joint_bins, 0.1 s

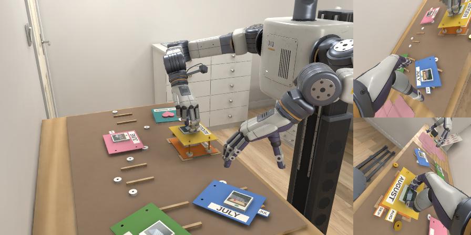R joints 75 40 -79 112 92 -59 -22, 446 -29 82, 0 1 -100, 2 100 1, 39, tips 14 21 124, 24 73 125, 7 75 125, -11 43 57, -22 42 51. L joints 61 93 -58 123 95 -55 -4, 440 350 147, 0 0 -100, -83 56 0, 96, tips 15 12 123, 21 -106 124, 4 -106 125, -13 -107 122, -28 -104 102. Torso joints 670. Base. Camera 815 876 518, -31 -87 -39, -94 34 -2

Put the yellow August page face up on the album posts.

126 128 127 127 126 129 127 63 128 128 128 128 128 128 128 128 128 128 128 128 128 128 128 128 128 128 128 128 128 128 255 128 128 128 128 128 128 128 128 128 128 128 128 128 128 128 128 128 128 128
